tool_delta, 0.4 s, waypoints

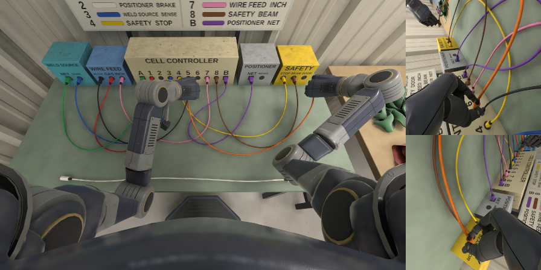R 438 516 461, 35 66 66, -94 28 21, 3, tips 16 34 125, 16 59 126, 7 45 65, -10 43 58, -22 41 53. L -65 516 453, -21 67 71, -98 -15 -14, 2, tips 16 -35 124, 16 -59 126, 7 -45 64, -10 -43 57, -22 -42 52. Base. Head 0 63. Camera 620, 0 89 45, 100 0 0

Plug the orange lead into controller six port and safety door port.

R496498563486496485498t501514495i502486495m500500499r500500498l501500499 L491445553509502512498t501487496i502515495m500500500r499500500l501501500 B500500500
